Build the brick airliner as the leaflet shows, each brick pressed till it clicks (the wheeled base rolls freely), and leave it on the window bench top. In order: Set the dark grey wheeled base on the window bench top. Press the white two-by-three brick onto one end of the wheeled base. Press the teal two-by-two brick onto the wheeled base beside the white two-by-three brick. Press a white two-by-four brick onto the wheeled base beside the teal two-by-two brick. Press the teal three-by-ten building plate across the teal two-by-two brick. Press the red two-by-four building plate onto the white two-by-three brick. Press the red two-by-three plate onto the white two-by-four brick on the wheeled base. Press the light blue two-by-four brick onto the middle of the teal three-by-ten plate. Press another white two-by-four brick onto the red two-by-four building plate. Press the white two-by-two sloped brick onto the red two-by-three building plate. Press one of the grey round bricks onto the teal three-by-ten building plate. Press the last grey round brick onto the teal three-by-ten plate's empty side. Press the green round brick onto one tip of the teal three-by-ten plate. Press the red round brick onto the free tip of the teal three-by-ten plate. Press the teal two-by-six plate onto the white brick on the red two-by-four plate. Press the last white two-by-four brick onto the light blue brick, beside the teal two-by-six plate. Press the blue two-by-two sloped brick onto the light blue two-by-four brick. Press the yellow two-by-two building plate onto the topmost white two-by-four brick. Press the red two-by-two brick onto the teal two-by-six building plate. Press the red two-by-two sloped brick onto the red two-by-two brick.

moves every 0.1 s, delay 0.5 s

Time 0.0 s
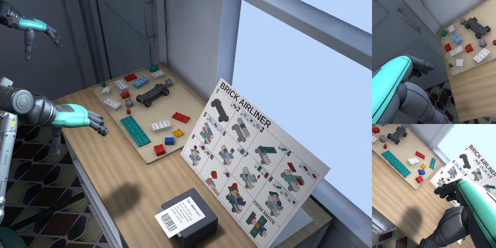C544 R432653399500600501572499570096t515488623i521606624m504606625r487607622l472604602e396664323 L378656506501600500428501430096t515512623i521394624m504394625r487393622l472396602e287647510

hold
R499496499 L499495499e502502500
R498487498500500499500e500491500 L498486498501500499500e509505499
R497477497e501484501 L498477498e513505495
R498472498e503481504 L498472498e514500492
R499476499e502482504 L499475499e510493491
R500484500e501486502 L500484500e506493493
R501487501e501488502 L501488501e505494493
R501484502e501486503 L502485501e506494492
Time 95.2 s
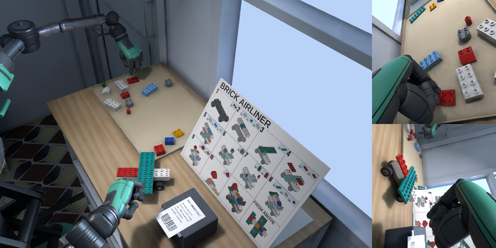C544 R470687378559571539481465592000t521544580i517548625m506544575r490540566l478539560e388682284 L442708548500600500426500567000t521456585i517448626m506457575r490459566l478462560e354656527

hold
hold
R499499504500505502500 L500496500500505500500t500490501i500505501
R497499509500511505500 L500493501500510500500t499489501i500511501
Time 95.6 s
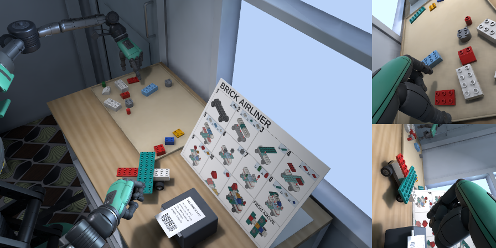C544 R470687378559571539481465592000t521544580i517548625m506544575r490540566l478539560e388682284 L442708548500600500426500567061t515504625i515399625m506457575r490459566l478462560e354656527

R495499514501518508500 L500494501500516500500t499488501i500511501
R494499518502522510500 L499498500500519500500t500491498i500507499
R493498522503525512500 L498503500500521500500t500490493i500507492
R494498524505527512500 L498508501500519500500t501487484i500509486e523503495
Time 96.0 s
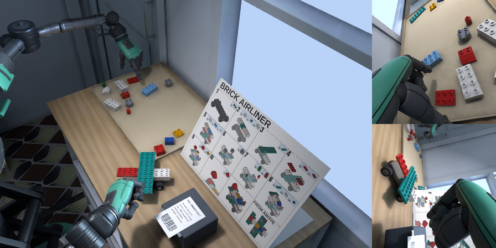C544 R470687378559571539482465592000t521544580i517548625m506544575r490540566l478539560e388681284 L442708548500600500427500568070t515512623i515397625m506457575r490459566l478462560e355656527

R495498523507529511500 L499514501500514500500t501489484i501511483
R495498522509529511500 L500515500501508500500t501490488i502509488
R494497522510529510500 L499511500t501489495i502510494
R493498522511529508500 L499504500500501500500t501490499i501510499
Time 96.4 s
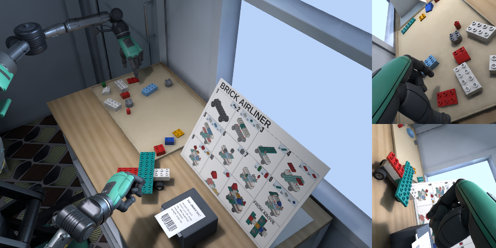C544 R468688384557578524511463592000t521544580i517548625m506544575r490540566l478539560e392681286 L442706548500600500445500583049t515497624i515410626m506457575r490459566l478462560e364659526

R493499522511529507500 Lt500494500i500503500
R493501522512529506500 Lt500499499i500501499m500500499r500500499l501499499
R493502522513529504500 Lt499505500i500502500r500501500l501499500
R493504522513528503500 L500499500t500501500i500505500
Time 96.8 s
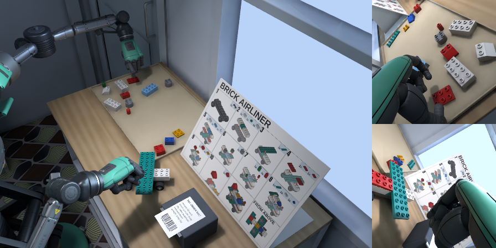C544 R466687393550586511552460576000t521544580i517548625m506544575r490540566l478539560e401690299 L442712548500600501460499592027t516483607i516424608m506457575r490459566l478462560e369660524

R492507521513528501500 L500499500t500497500r500500501
R492510521513528500500 Lt501496500i500503500
R493515520512526498500e498510540 Lt501495500m500500501
R494518518510522497500e495508533 Lt500499499i500502499
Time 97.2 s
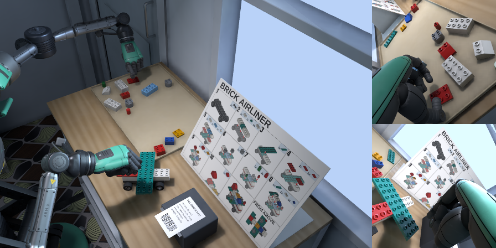C544 R463687401545589507578457546000t521544580i517548625m506544575r490540566l478539560e406697313 L442712548500600500461500592017t517475607i517429608m506457575r490459566l478461560e369660524

R495520512507516497500e493508520 Lt500496498i501506498m500500498r500500498l500500498
R496521507504510498500 Lt500499500i500501500m500499500r500500499l500501500
R498514503502504499500 Lt500498500i500502500m500500499l500500499
R500505501 Lt500500501i499497501m500500501r500500501l500500501
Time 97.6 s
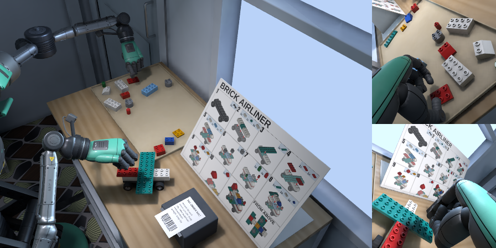C544 R459691411546589507589454497000t521544580i517548625m506544575r490540566l478539560e408705337 L442712548500600500461500592014t517474606i517434608m506457574r490460566l479461560e369660524

Lm500500501
hold
L500501500
L500509500
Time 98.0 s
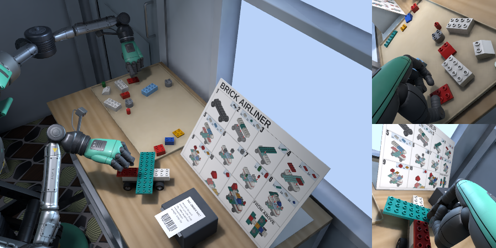C544 R458698416550587505584453475000t521544580i517548625m506544575r490540566l478539560e406707343 L442712548500600500461500592009t517471605i518438607m506457573r490460565l479461559e369660524

L499517500
L499520500
L499517500
L499510500
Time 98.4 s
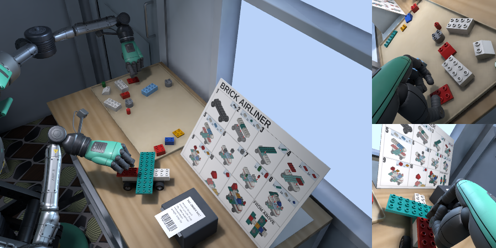C544 R458699416550586505584453474000t521544580i517548625m506544575r490540566l478539560e405708343 L442712548500600500461500592010t517471606i517435608m506456574r490460566l478461560e369660524

hold
hold
Lt500495500i500504501
hold
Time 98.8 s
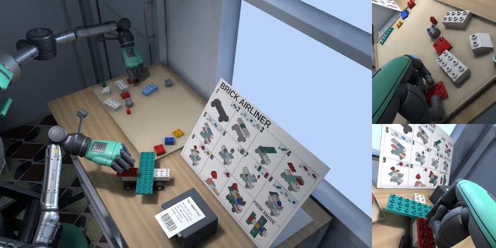C544 R458699416550586505584453474000t521544580i517548625m506544575r490540566l478539560e405708343 L442720548500600500461500592010t517471606i517435608m506456574r490460566l478461560e370662524

R500500500 Lt500498500
L500502500t501499499i500501499
Lt501495497i501505497m500500498r500500498l501500498
Lt501491496i501507496m500500497r500500497
Li501508497m500500497l501500497
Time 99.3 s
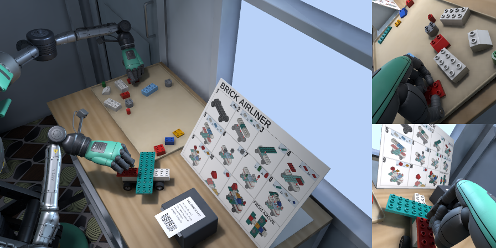C544 R458699416550586505584453474000t521544580i517548625m506544575r490540566l478539560e405708343 L442720548500600500461500592009t517470607i518436608m506456574r490460566l478461560e370662524

Lt502490496i502509497m500500497r500500497
Lm500500497r500500497l501500497
Lm500500497
Lt501490496m500500497r500500497l500500498
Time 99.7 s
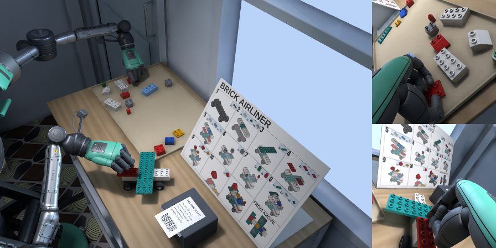C544 R458699416550586505584453474000t521544580i517548625m506544575r490540566l478539560e405708343 L442720548500600500461500592009t517470606i518436607m506456573r490460564l479461558e370662524

L499501500i501509496m500500497l500500498
L499495500
L500484499m500500497r500499497l500499498
L503472491t501493496i501507497m500500497l500499498
